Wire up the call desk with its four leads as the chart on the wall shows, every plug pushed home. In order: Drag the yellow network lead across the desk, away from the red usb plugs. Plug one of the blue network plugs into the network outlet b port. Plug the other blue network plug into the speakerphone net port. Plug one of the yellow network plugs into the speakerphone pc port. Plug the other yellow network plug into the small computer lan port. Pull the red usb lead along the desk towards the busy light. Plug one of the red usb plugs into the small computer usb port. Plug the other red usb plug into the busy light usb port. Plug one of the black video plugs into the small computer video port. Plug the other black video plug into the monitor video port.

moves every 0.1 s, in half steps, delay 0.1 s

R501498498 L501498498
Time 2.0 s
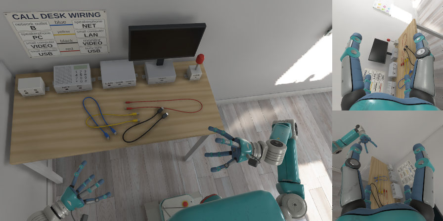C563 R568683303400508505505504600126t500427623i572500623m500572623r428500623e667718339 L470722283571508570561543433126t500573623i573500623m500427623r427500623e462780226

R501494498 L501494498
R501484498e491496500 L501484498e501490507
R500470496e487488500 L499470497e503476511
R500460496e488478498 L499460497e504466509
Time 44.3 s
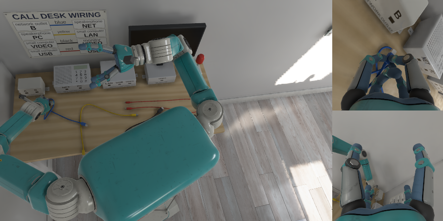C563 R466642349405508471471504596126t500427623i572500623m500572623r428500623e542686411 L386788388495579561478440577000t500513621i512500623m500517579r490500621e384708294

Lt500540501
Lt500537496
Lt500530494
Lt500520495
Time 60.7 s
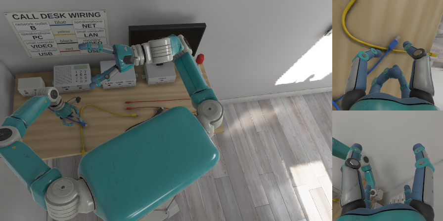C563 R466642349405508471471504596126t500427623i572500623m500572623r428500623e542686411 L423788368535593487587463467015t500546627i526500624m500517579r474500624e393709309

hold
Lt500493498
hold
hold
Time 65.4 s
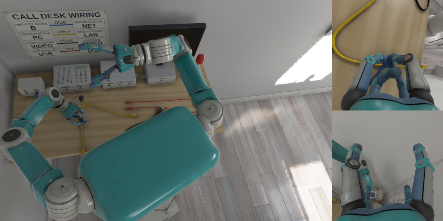C563 R466642349405508471471504596126t500427623i572500623m500572623r428500623e542686411 L433789368554582482578443474000t500515622i510500622m500517579r488500622e397716311

hold
hold
hold
L498490503499488502500
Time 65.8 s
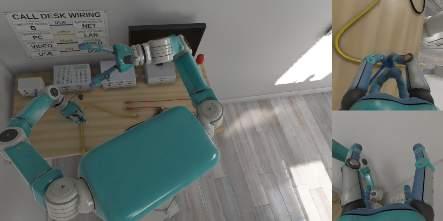C563 R466642349405508471471504596126t500427623i572500623m500572623r428500623e542686411 L433786368554582482578443474000t500515622i510500622m500517579r488500622e396714311

L495482509500476504500e484482488
L494476510500468504500e478478482
L494476510499464506500e478478482
L492476514499462506500
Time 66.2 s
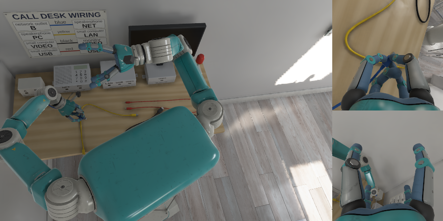C563 R466642349405508471471504596126t500427623i572500623m500572623r428500623e542686411 L432782370554584492583445490000t500515622i510500622m500517579r488500622e393712308

L492480514499464506500
L492484514497464505500
L492486514497462505500
L492490514498462503500
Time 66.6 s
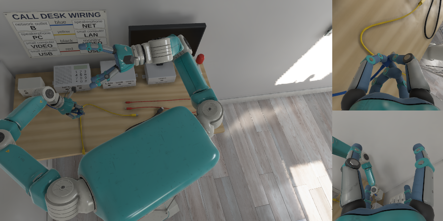C563 R466642349405508471471504596126t500427623i572500623m500572623r428500623e542686411 L430779374550586505585449514000t500515622i510500622m500517579r488500622e390707305

L494492515498462503500
L494494515496464502500
L495494513496464502500
L493496512497462501500
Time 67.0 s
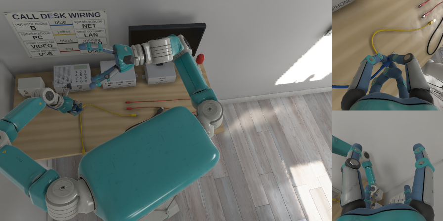C563 R466642349405508471471504596126t500427623i572500623m500572623r428500623e542686411 L428778378545588517579452539000t500515622i510500622m500517579r488500622e388704303

L492496514497462501500
L492496514497462501500
L494498515497462501500
L495498513498462499500
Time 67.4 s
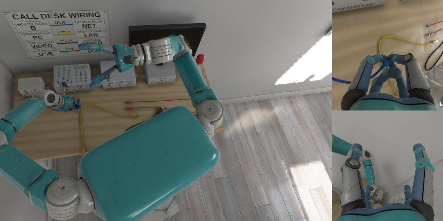C563 R466642349405508471471504596126t500427623i572500623m500572623r428500623e542686411 L426778381538588528565453560000t500515622i510500622m500517579r488500622e387702303

L495498513500464500500
L492500514500464500500
L494500515499462497500
L494500515499462497500
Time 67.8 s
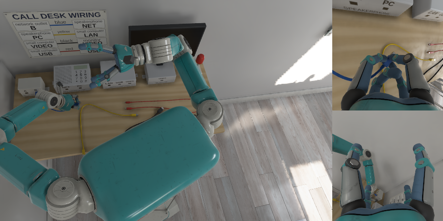C563 R466642349405508471471504596126t500427623i572500623m500572623r428500623e542686411 L424778385530588537545453576000t500515622i511500622m500517579r488500622e387699304

L495502513499462497500e506482513
L494502515501462498500
L494504515501462498500
L493506512502462497500
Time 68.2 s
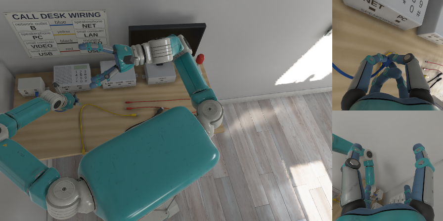C563 R466642349405508471471504596126t500427623i572500623m500572623r428500623e542686411 L422779389520587545521452585000t500515622i511500622m500517579r488500622e388696307

L493510512504462498500
L494514515504462498500
L494518515504460498500
L492522514504462500500
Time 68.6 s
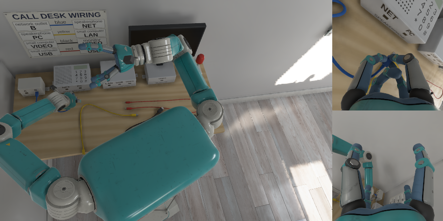C563 R466641349405508471471504596126t500427623i572500623m500572623r428500623e542686411 L420782392508586551496449586000t500515622i511500622m500517579r488500622e390698308

L494522515504462500500
L495520513505466499500
L497518510504472498500
L498510503503484499500
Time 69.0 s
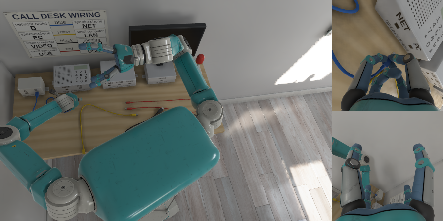C563 R466642349405508471471504596126t500427623i572500623m500572623r428500623e542686411 L419787395494584554473446580000t500515622i511500622m500517579r488500622e393707309

hold
hold
hold
Lt500523501
Lt500532503
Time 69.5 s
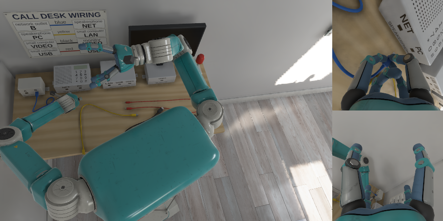C563 R466641349405508471471504596126t500427623i572500623m500572623r428500623e542686411 L419788396492583555470446578000t500515622i511500622m500517579r488500622e394710309

Lt500542502
Lt500537497
Lt500533493
Lt500526492
